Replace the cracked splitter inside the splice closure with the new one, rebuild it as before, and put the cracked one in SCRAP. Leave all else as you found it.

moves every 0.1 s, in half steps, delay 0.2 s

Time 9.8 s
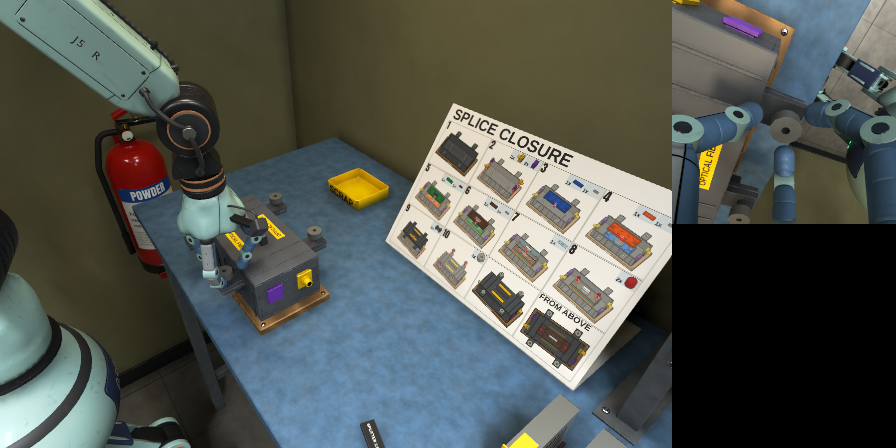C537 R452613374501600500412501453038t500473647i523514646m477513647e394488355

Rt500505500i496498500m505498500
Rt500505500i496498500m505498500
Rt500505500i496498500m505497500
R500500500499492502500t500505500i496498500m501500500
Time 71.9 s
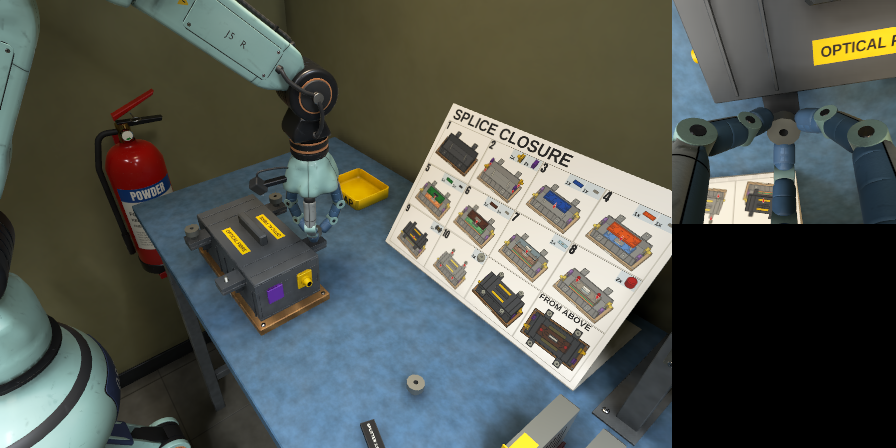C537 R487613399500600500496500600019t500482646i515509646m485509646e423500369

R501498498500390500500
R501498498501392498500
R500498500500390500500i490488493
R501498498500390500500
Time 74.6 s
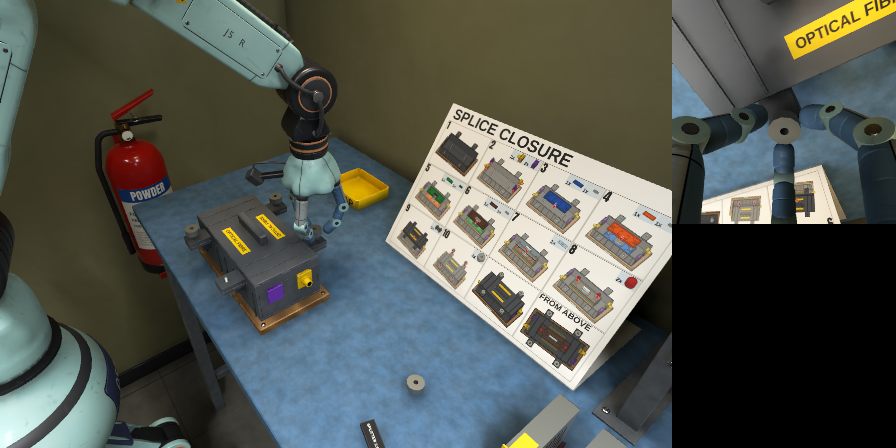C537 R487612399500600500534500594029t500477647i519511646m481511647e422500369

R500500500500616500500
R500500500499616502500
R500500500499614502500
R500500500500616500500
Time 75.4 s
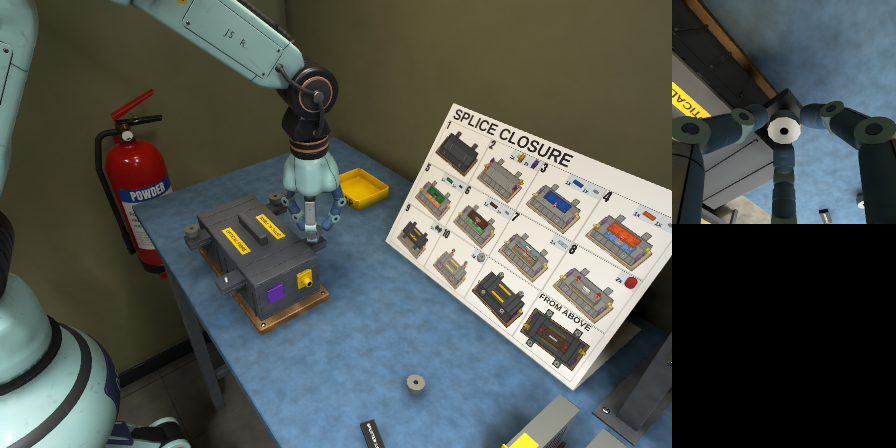C537 R487612399500600500578500438030t500477647i520511646m481511647e422500369

R500504500500592500500
R500502500500544500500
hold
hold
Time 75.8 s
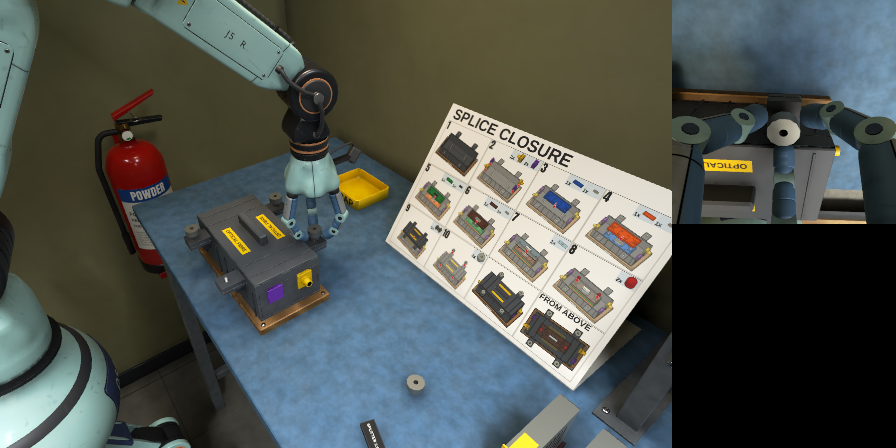C537 R487613399500600500515500401030t500477647i520511646m481511647e422500369

R500502500t500505500i496498500m504498500
hold
R500502500t500505500i496498500m504498500
R500502500500492500500t500501500i496498500m501500500
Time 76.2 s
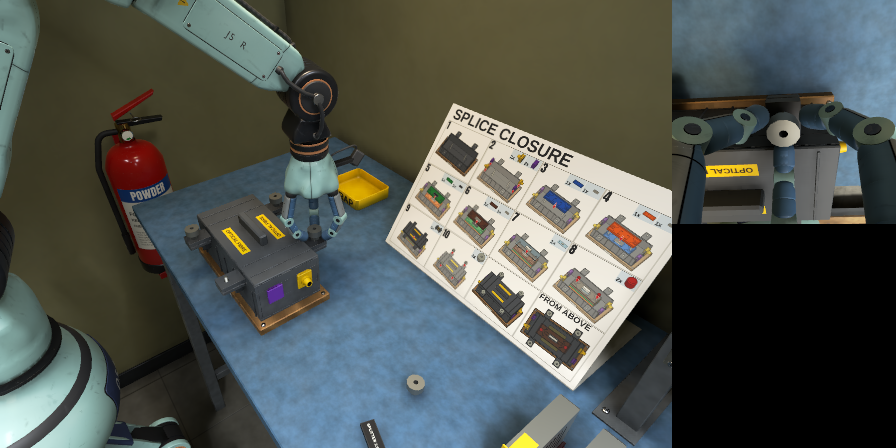C537 R487613399500600500504500400025t500480647i519510647m482510647e423500369

R500502500500450500500i498499500
R500500500500406500500t500505497i495497497m506496497
R500500500500386500500t500510496i491494495m511494495
R499500502500384500500t500513494i488490492m514492492
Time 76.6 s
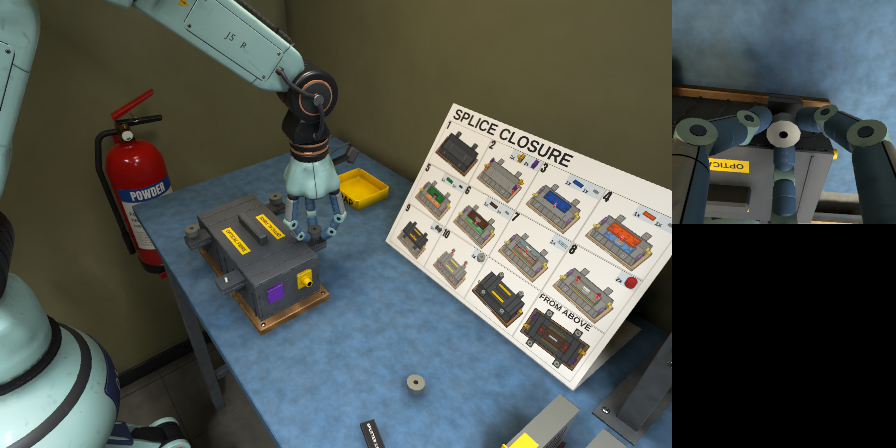C537 R487613399500600500530500405022t500481647i516510647m483510647e423500369

R499498502500382500500m513492493
R500498500502382501500t500511495
R500498500502384501500
R498498499500382500500i489490493
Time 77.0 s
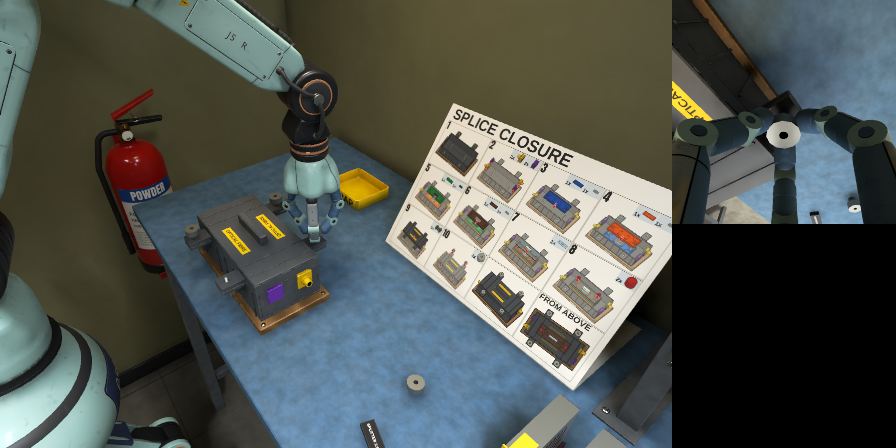C537 R487614399500600500593500462019t500482646i515510646m485509646e423500370

R498498499501382498500
R498498499502382501500
R498498499500384500500
R500498500500382500500
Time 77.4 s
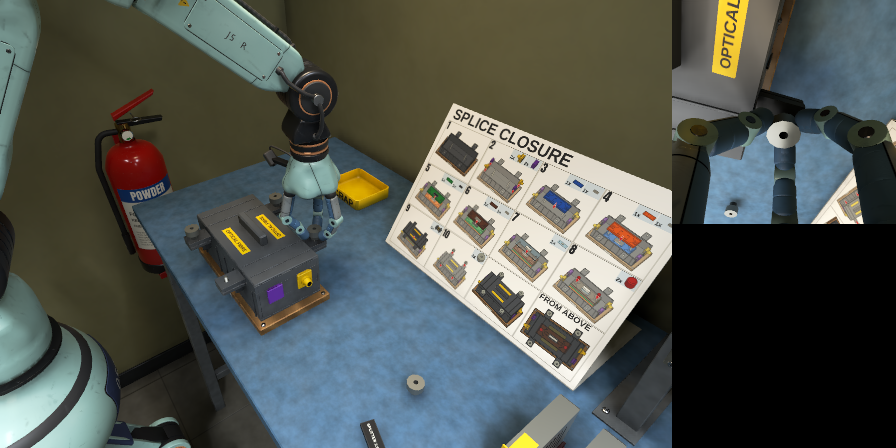C537 R487614399500600500588500548019t500482646i515510646m485509646e423500369

R498498499500382500500i489489493
R498498499500384500500
R500498500500384500500
R500500500502382501500
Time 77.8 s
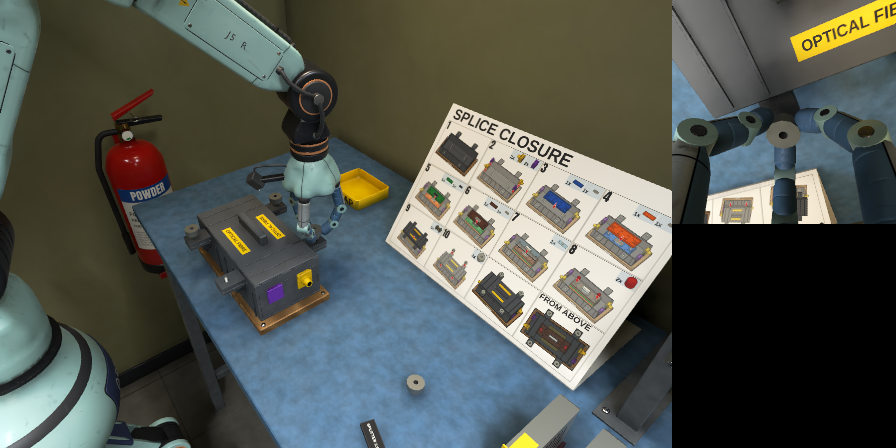C537 R487613399500600500518500598019t500482646i515509646m486510646e423500370

R500500500502384501500
R500500500500384500500m511491494
R500500500501384498500
R500500500501384498500
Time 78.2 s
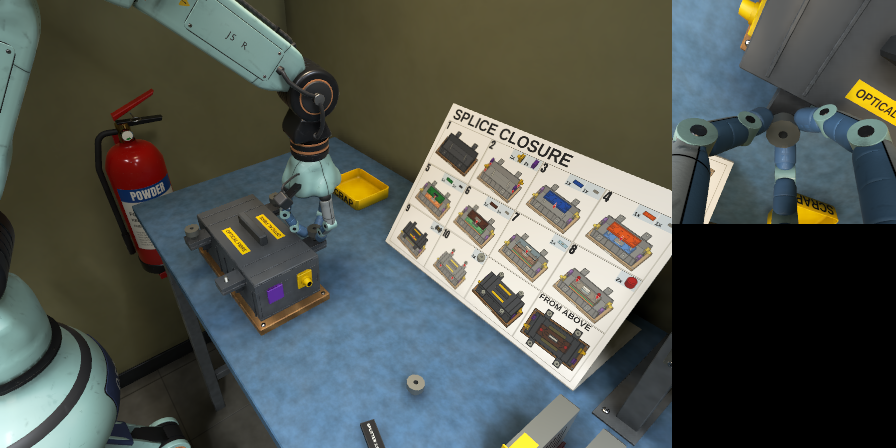C537 R487613399499600500434500575019t500482647i515509646m486510646e423500369

R498498499500382500500
R500498500500392500500
R500496500500434500500
R500494500500476500500
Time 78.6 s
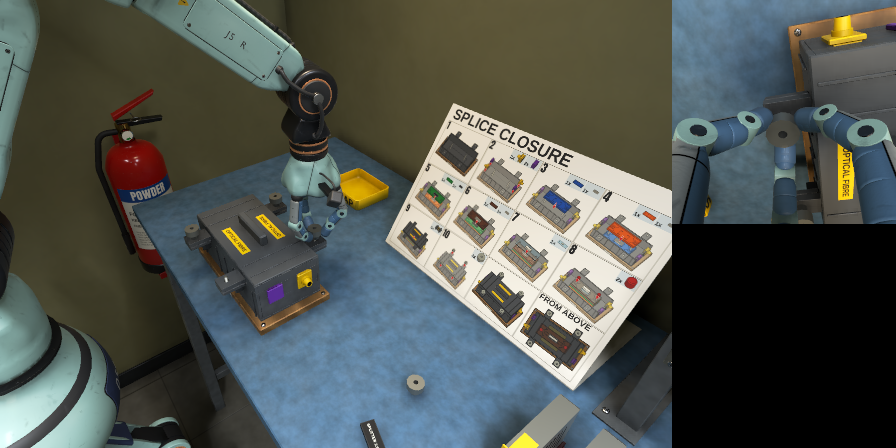C537 R487613399500600500400500497019t500482647i515509646m486509646e423500370

R500494500t500510496i491491495m507492496
Rt500509497i493492496m505494497
Rt500509496
Rt500510496
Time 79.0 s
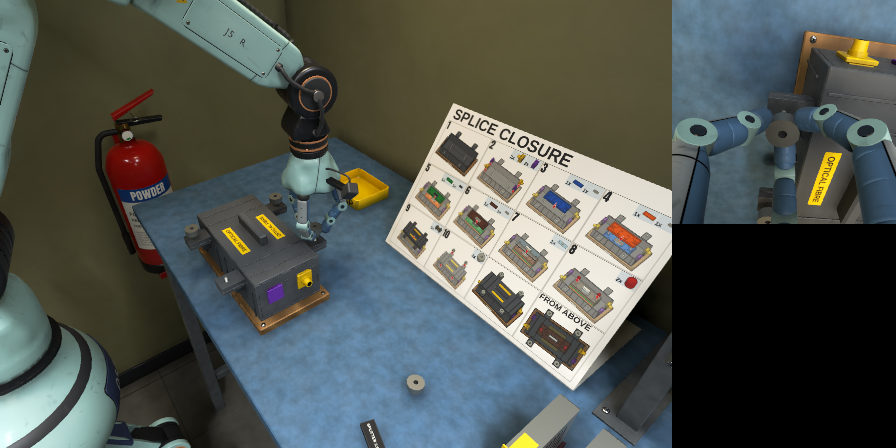C537 R487612399500600500403500477019t500481647i516508646m486509646e422500369

R500498500500502500500t500509496i493493496m505494497
R500486500500512500500i494493496m504495497
R503472502500528500500i494494497m503495498
R518458509500556500500t500508497i495494497
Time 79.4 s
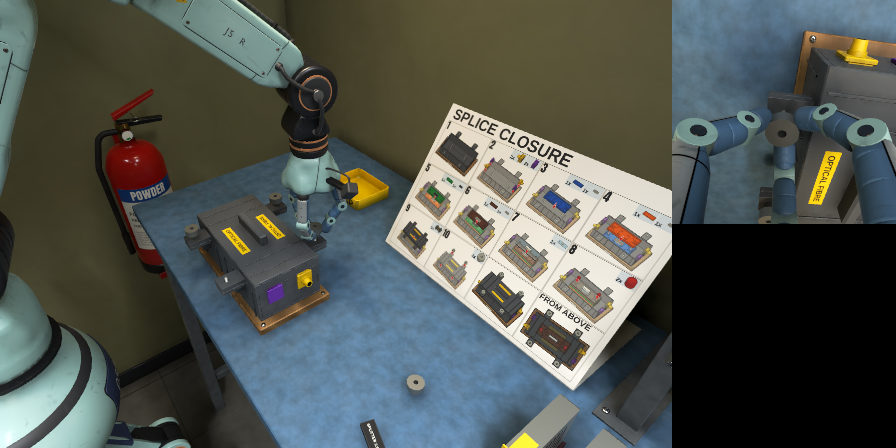C537 R487612399500600500402500478020t500481647i516508646m485509646e422500369

R538456522500582500500
R565480536500598500500t500509496i494494496
R580512546500606500500i493493496m505494497
R565558539500608500500t500510496m506494497
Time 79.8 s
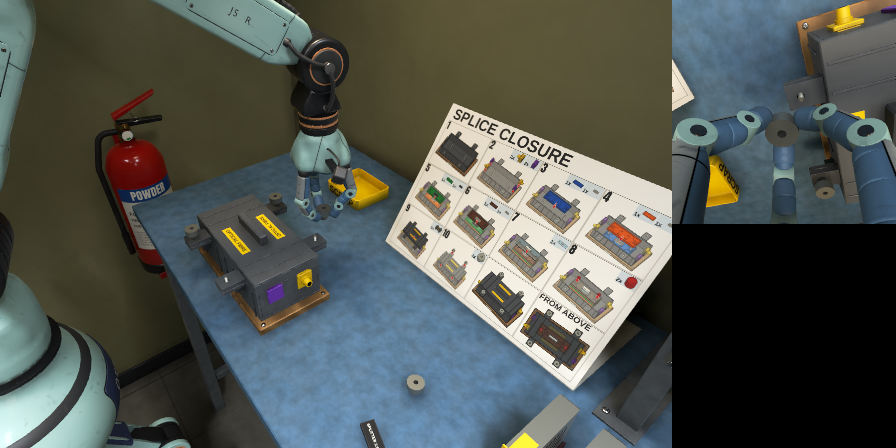C537 R493603402500600500404500528020t500481647i516508646m485509646e422500369

R542592524500610500500
R525602513500602500500m505494497
R517598511500594500500
R512580508499574497500
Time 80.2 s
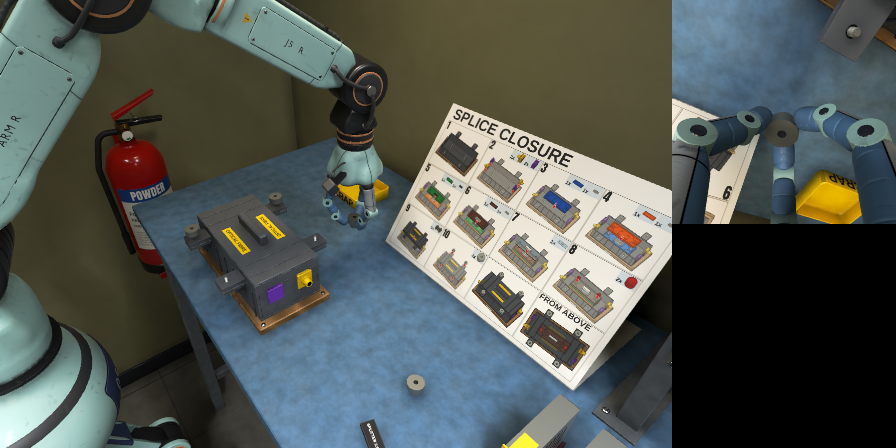C537 R506618409499600500455500589020t500481647i516508646m485508646e436511376

R505560503499556497500
R500538500500538500500
R500526500500524500500
R500512500501512498500t500508497i496495498m502496499
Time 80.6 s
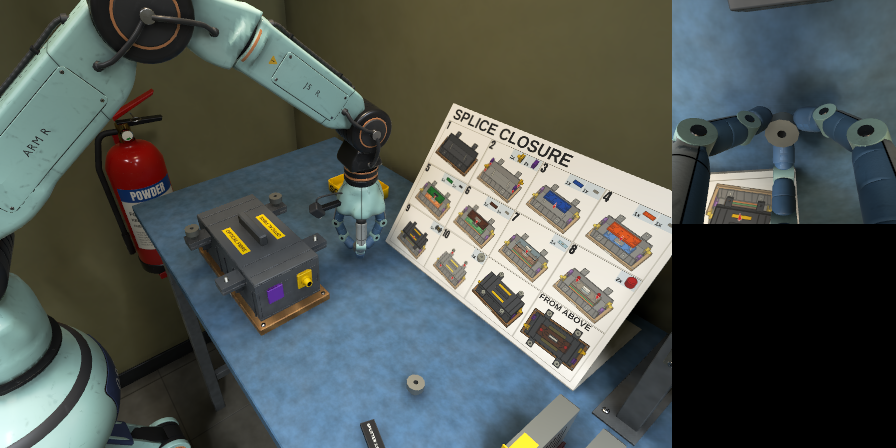C537 R508634410500600500505500600020t500481647i516508646m485508646e443520380

hold
hold
Rt500508496
Rt500506497i497496498m502497499
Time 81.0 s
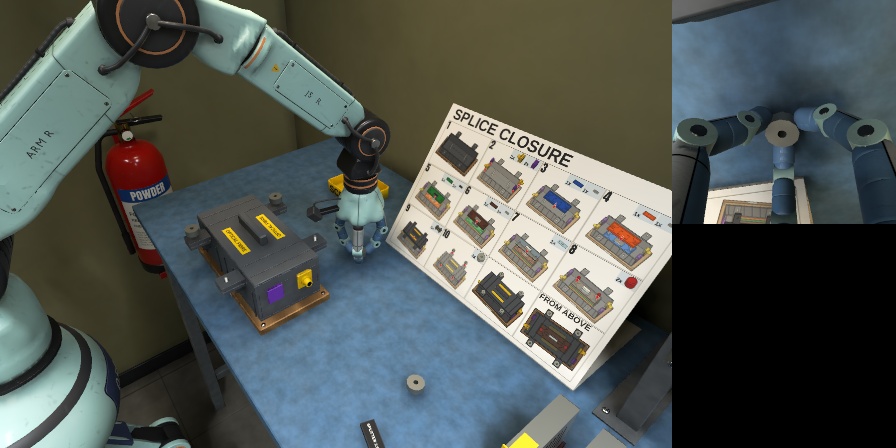C537 R508636410500600500513500599021t500481647i516508646m485509647e444521381

Rt500502499i499499499m501499499
Rt500499500i501500500m499500500
Rt500497500i503501500m497501500
Rt500495500i505502500m495502500
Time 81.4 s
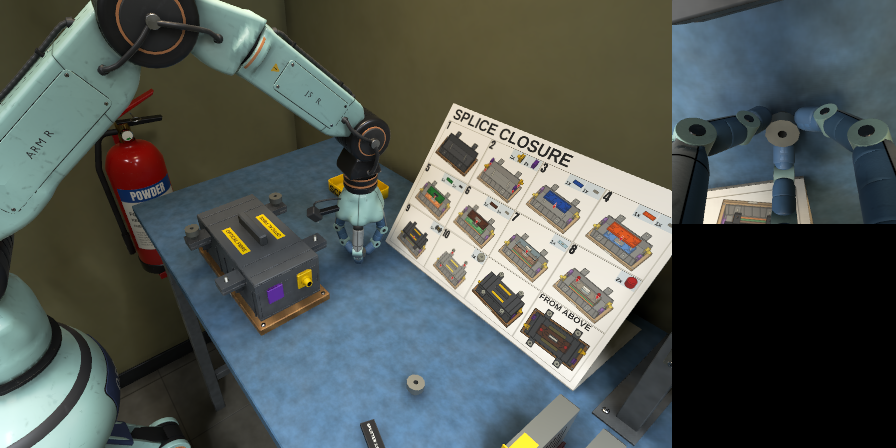C537 R508636410500600500513500599022t500480647i516509646m484509647e444521381

Rt500494500i505503500m495503500
Rt500497500
Ri501502500
R500498500
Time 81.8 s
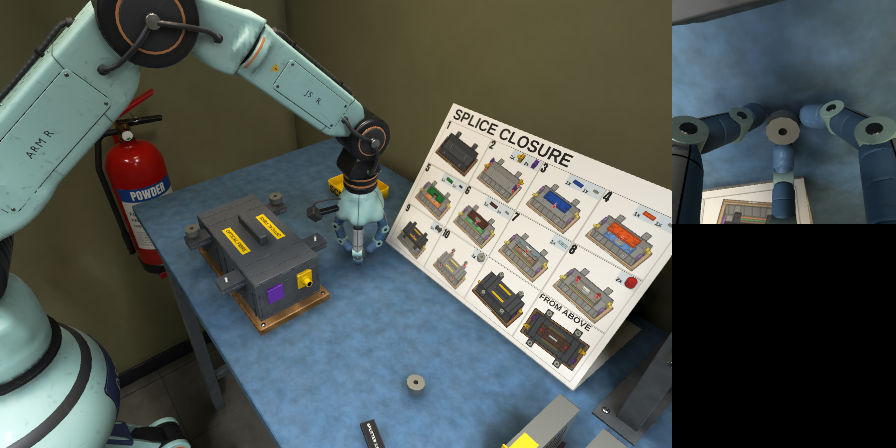C537 R508636410500600500513500599033t500474647i521511646m480511647e444521381

R500486500
R500474500
R500466500
R500468500
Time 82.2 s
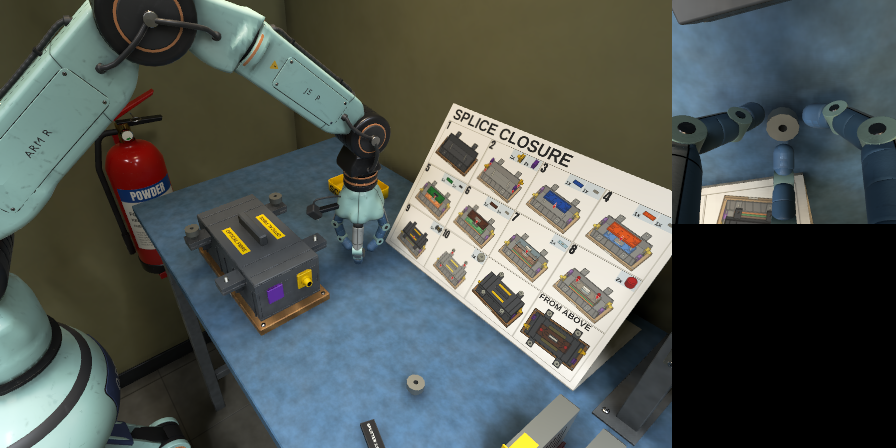C537 R508634410500600500513500599034t500474647i522513646m478512647e444521380

R502480501
hold
R500500500
hold
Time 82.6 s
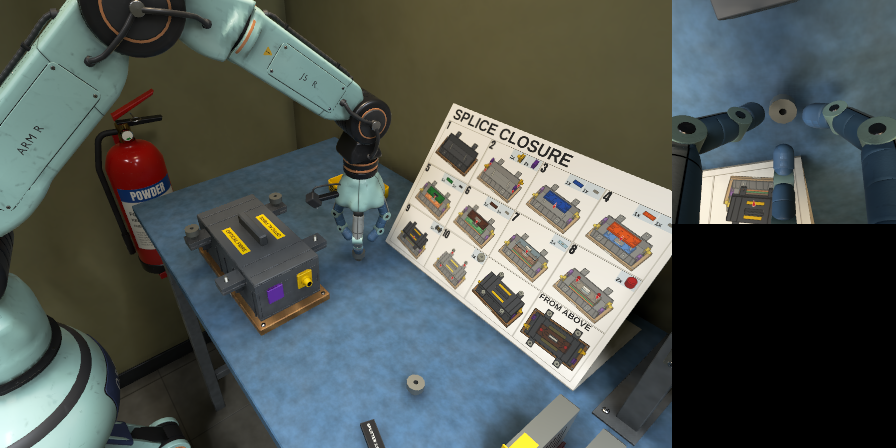C537 R508628410500600500513500599034t500474647i522513646m478512647e442518379

R500498500500504500500
R497488501500522500500
R492474502500546500500
R487456506499574502500
R484442506499596502500
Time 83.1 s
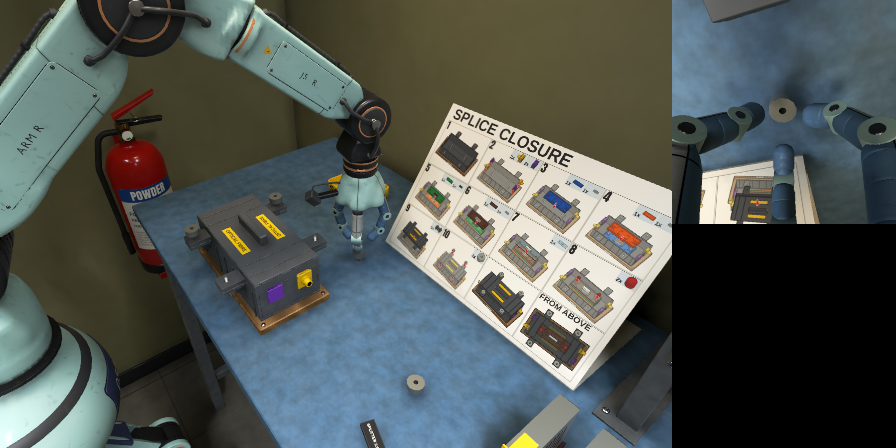C537 R508627410500600500520500598034t500474647i522513646m478512647e441517379

R483436508500608500500
R481436507500612500500
R479440508499612502500
R474448512499612502500
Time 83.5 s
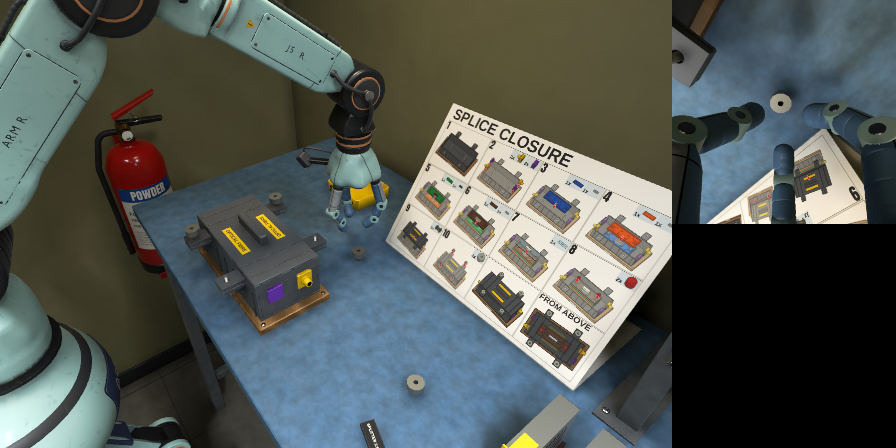C537 R504616412500600500577500563034t500474647i522513646m478512647e436512378

R460466517500614500500
R447484521500612500500
R440494523499612502500
R437500524499612502500
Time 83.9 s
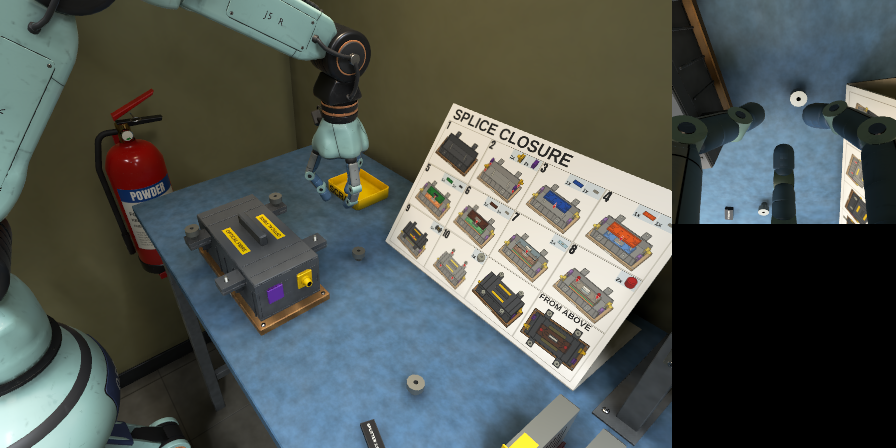C537 R498605415500600500598500483034t500474647i521513646m478512647e429506376

R436500526500614500500
R436498526500614500500
R437500524499610502500
R439502525499608502500
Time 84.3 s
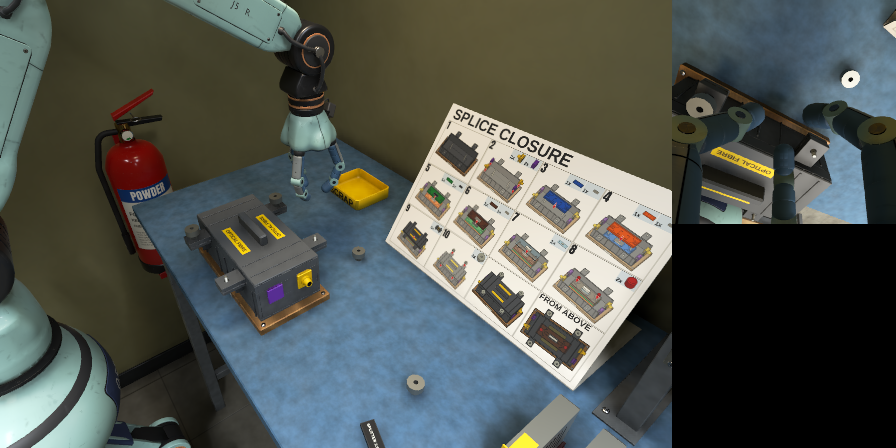C537 R484604420500600500551500414034t500474647i521513646m478512647e421501376

R447500523500598500500
R457502515500582500500
R473506509500562500500
R487508506500540500500
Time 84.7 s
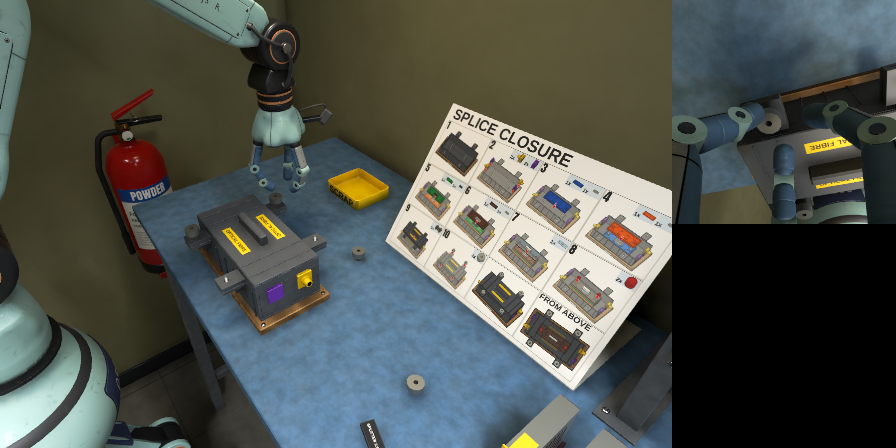C537 R471604426500600500474500403034t500474647i521513646m478512647e415498376

R496506502501520503500
hold
R500500500500500500500
hold
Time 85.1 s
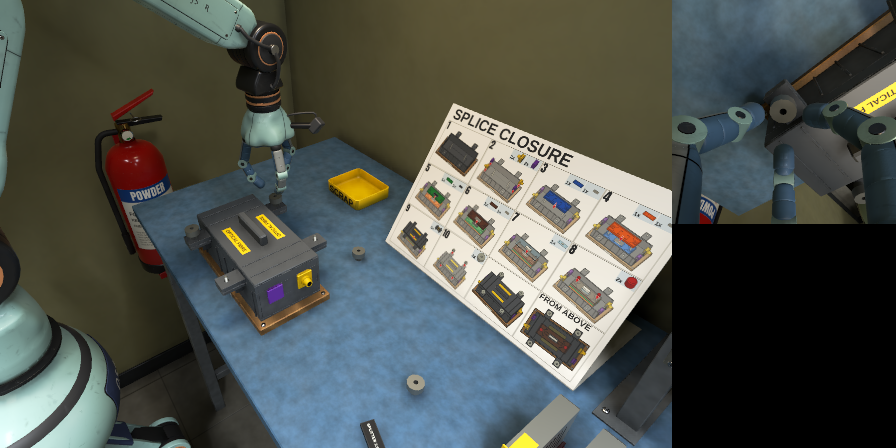C537 R467605427500600500444500417034t500474647i521513646m478512647e413498376

hold
R500518500
R500532500
R500532500
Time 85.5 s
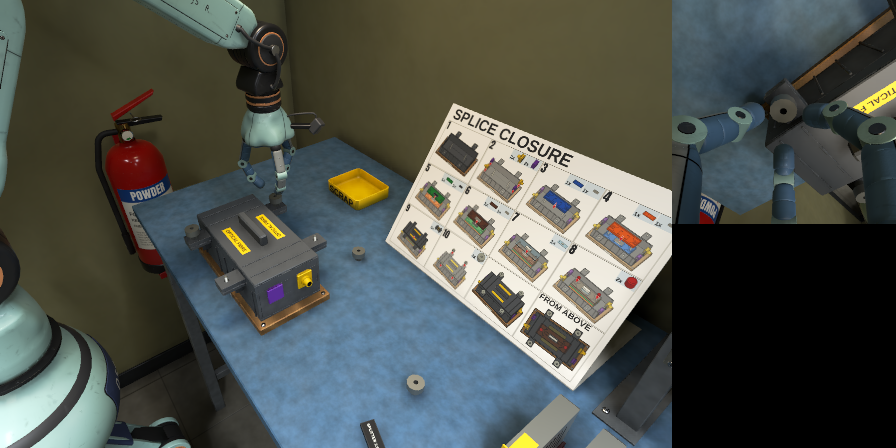C537 R467605427500600500444500417034t500474647i521513646m478512647e413498376

R500526500
R500516500
hold
R500500500
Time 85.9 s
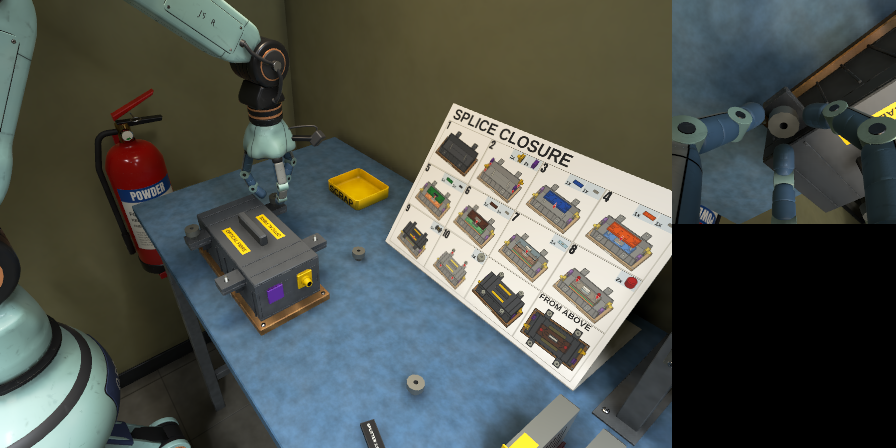C537 R467612427500600500444500417034t500474647i521513646m478512647e416500378

hold
Rt500506500i496497500m505497500
R500502500
R502504501t500506500i496497500m505497500
Rt500506500i496498500m505497500
Rt500506499i496498500m501500499
